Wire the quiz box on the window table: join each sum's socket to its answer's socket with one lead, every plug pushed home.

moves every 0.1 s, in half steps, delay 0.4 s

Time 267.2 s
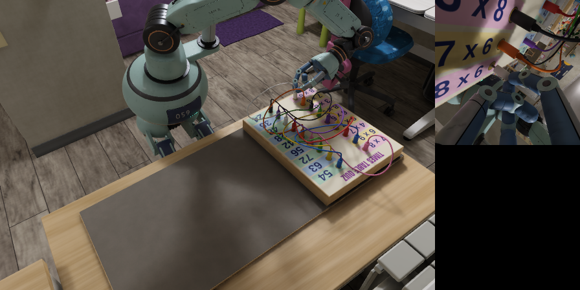C546 R557678478422546457457411482015t500529602i507506645m493506645e535599501

R502508501
R502516501
R503520500
R503520500t500499499
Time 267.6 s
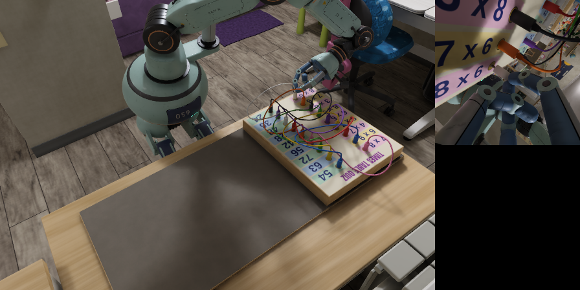C546 R557678478422546457457411482015t500529602i507506645m493506645e535599501

R500518500i488490493m511489493
Ri488490493m511489493
Rt500500501
R497512497
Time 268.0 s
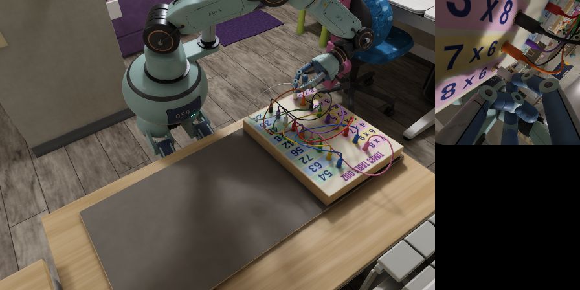C546 R558680479422545457458411483022t500528601i507513646m494513646e536602501

hold
R501510498
R506508499
hold
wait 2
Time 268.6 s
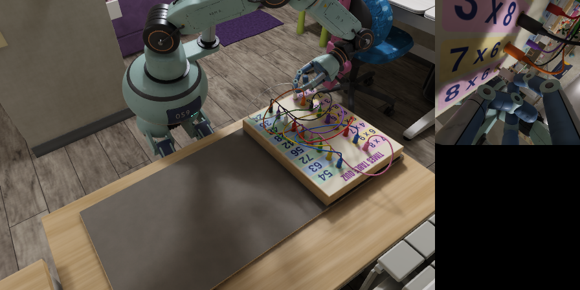C546 R558680479422545457458411483023t500528602i508514646m494514646e536602501

hold
R500510500
R500512500
R500512500
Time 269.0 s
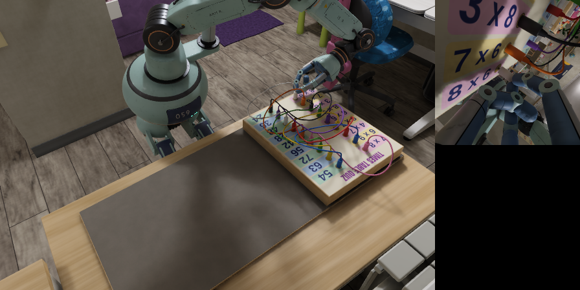C546 R559680479422545457458411483021t500528602i507512646m493512646e537603501

hold
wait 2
R500498500
R500490500
R500490500t500500499i488494493
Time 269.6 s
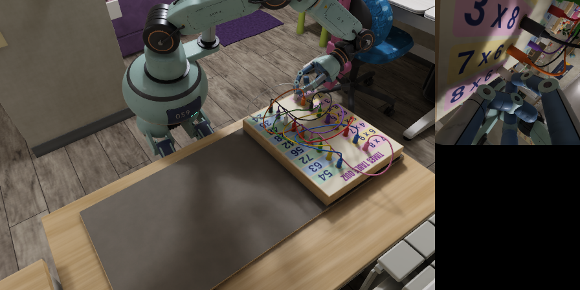C546 R559681479422546457458411483020t500528602i507511646m493511646e537603501

Ri488498493m512497493
Ri488500494m513499493
Rt500500501
Ri504502500m496502500
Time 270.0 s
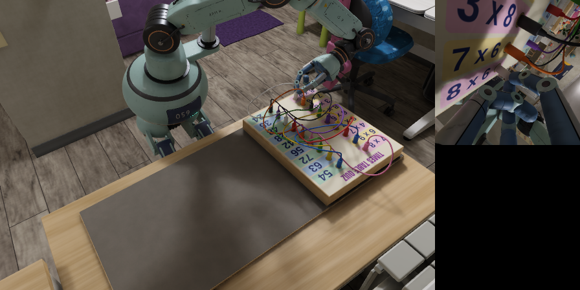C546 R558680479422546457457411482014t500528602i507505645m494506645e536602501

Ri507504499m492503499
Ri510505499m490504499
Ri505502501m495501501
Ri499499502m501499502
Rt500500499i496497502m504497502
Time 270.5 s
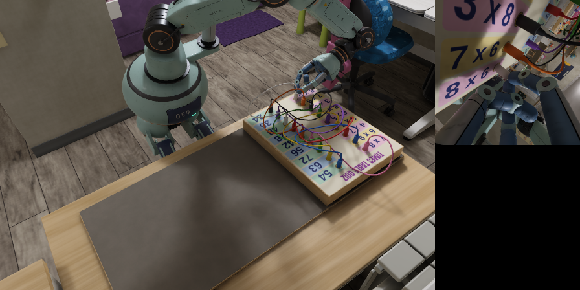C546 R559679479422546457457411482018t500528602i509507645m491507644e536601501

Ri496497501
hold
hold
hold
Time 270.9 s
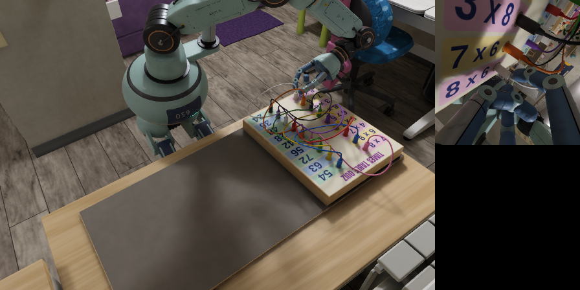C546 R559679479422546457457411482022t500528602i513508646m488508646e536601501

R511482506507500488500t500500501
R520460511514500473500
R520434511520500462500
R515412507524500458500
R509394505522502464500
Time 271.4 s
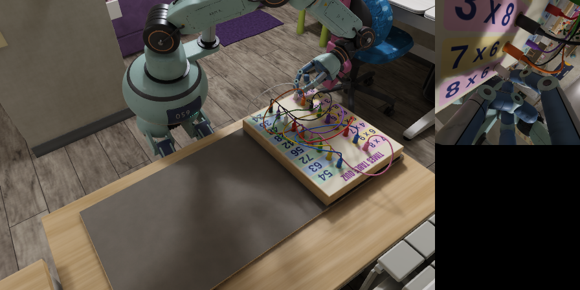C546 R559679479423547457456412482019t500528601i510506647m490506646e535599501

R503386500516502471500t500500499
R492384488511500480500
R476390473507500488500
R455412451505500494500
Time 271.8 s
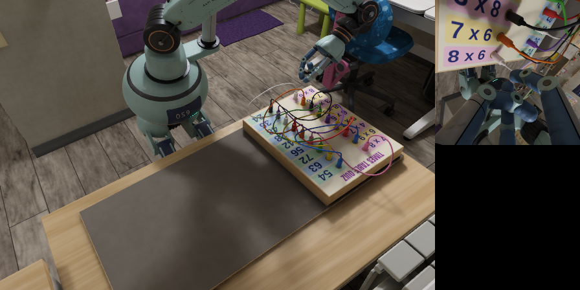C546 R563664481440573466434431470019t500528602i510506647m490506646e521577499

R437436431504500495500
R429464419504500495500t500500501
R423484414503502493500
R420496412503502493500
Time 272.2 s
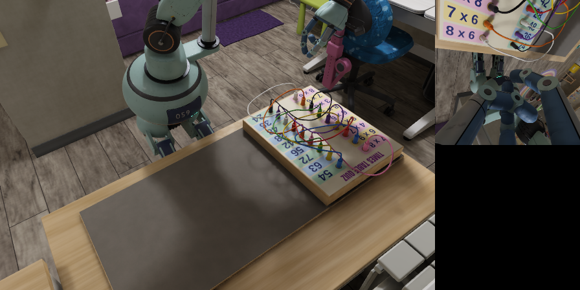C546 R560640478451583473425444465019t500528601i510506647m490506646e505562495

R418498410502500494500
R420500412502498494500
R421500413502500494500t500500499
R418498410501500496500
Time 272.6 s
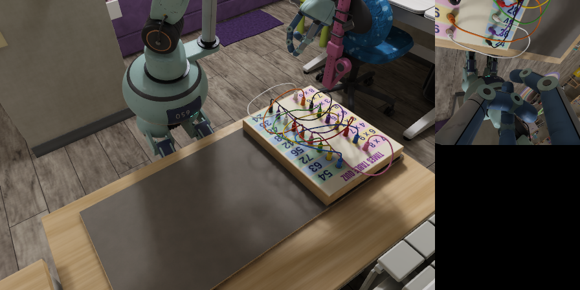C546 R544633460455586476422449464019t500528602i510506647m490506646e488553489

R421498413
R428500418495500509500
R437502428489500520500
R448504440484498526500t500500501
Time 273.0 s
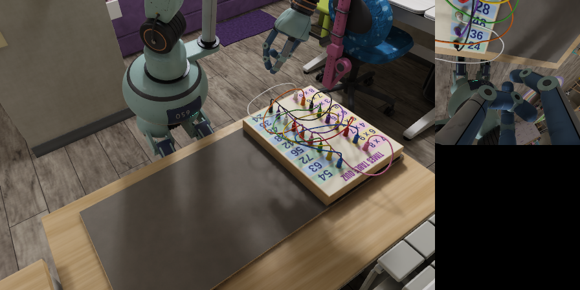C546 R526633441459589478420454462019t500528602i510506647m490506646e476549487

R458504450484498526500
R471502463488500521500
R481500476490500515500
R492500488
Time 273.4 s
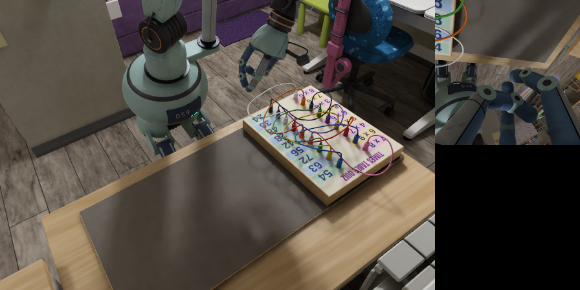C546 R510633424452584474424446464019t500528601i510506647m490506646e474549485

R497500497497500503500t500500499
hold
hold
Rt500489522i502501500m497501500
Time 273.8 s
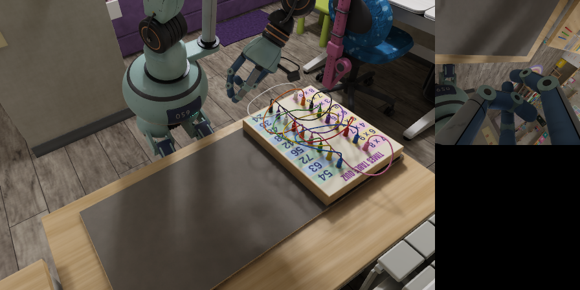C546 R504633416442575468432433469019t500528602i510506647m490506646e477551483

Rt500453544i513507500m487507500
Rt500439539i521512500m479512500
Rt500440521i524514501m476514501
Rt500457505i528516501m472516501
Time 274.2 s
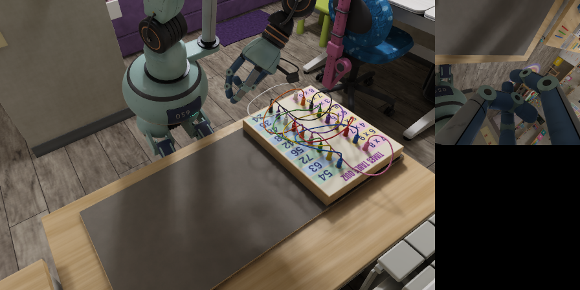C546 R504633416441574468433433469019t500528602i510506647m490506646e477551483

Rt500463501i534519500m466520501
Rt500462499i533519499m467519499
Rt500473499
Ri512507498m488507498
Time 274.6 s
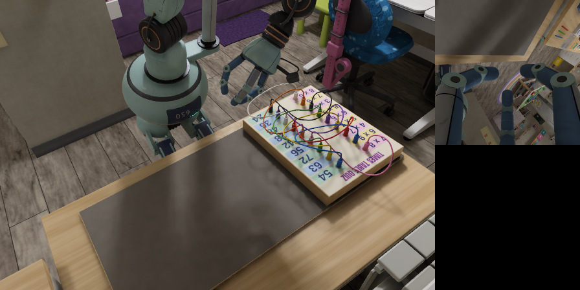C546 R504633416441574468433433469059t500462647i532519647m468518647e477551483

hold
hold
hold
hold
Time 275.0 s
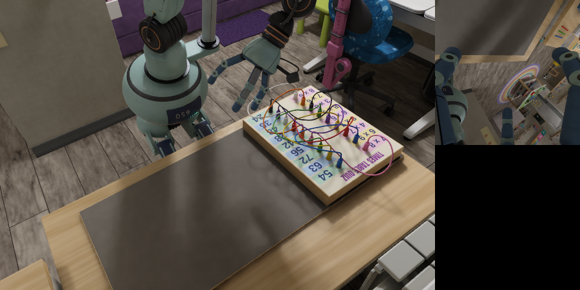C546 R504633416441574468433433469142t500419647i568539647m432539647e477551483

hold
hold
hold
hold
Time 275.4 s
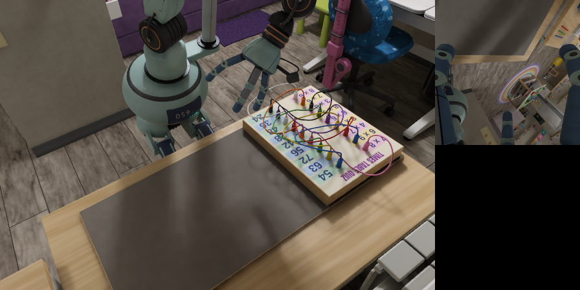C546 R504633416441574468433433469142t500418647i570541647m429541646e477551483

hold
hold
hold
hold
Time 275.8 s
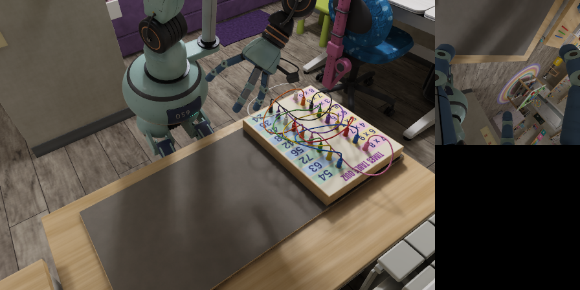C546 R504633416441574468433433469142t500418647i570541647m429541646e477551483

hold
hold
hold
hold
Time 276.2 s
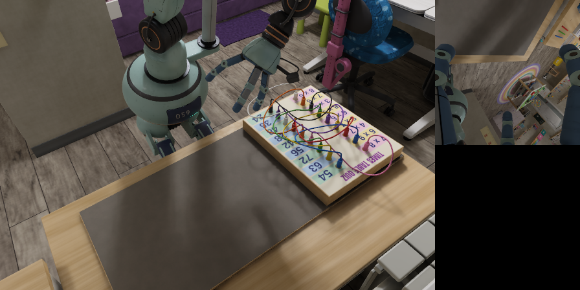C546 R504633416441574468433433469142t500418647i570541647m429541646e477551483

done
